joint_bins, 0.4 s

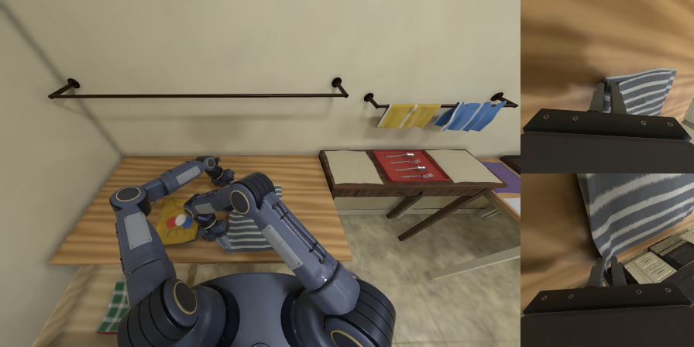R joints -46 87 6 63 -16 82 69, 304 144 849, -37 -43 -82, 0 -89 47, 13. L joints 35 80 58 67 -60 58 22, 614 143 847, 8 -47 -88, 0 -88 47, 10. Torso joints 586. Base. Head 0 49. Camera 52 2 1597, 66 0 -75, 0 -100 0

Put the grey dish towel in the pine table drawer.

128 129 128 126 128 130 128 47 128 128 128 128 128 128 128 47 128 128 128 128 128 128
